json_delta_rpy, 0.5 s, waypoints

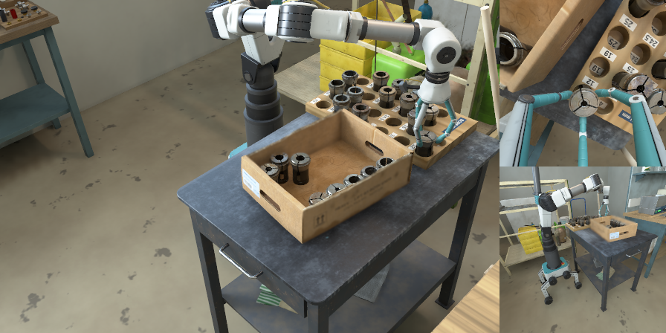R 738 -44 861, -3 4 -100, 0 100 4, 49, tips 0 -29 198, 29 17 199, -26 15 199. Base. Camera 1325 -1201 1771, -60 50 -62, 68 73 -8

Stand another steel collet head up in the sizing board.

{"arm": {"position": {"x": -0.2, "y": 0.3, "z": 15.5}, "rotation": {"roll": 0.6, "pitch": 0.1, "yaw": 0.0}, "grip": 0.29, "thumb": {"thumb_x": 0.0, "thumb_y": -1.1, "thumb_z": 0.0}, "index": {"index_x": 1.3, "index_y": 1.0, "index_z": 0.0}, "middle": {"middle_x": -1.4, "middle_y": 1.1, "middle_z": 0.1}}, "base": {"forward": -0.1, "left": 0.1, "turn_left": 0.0}}
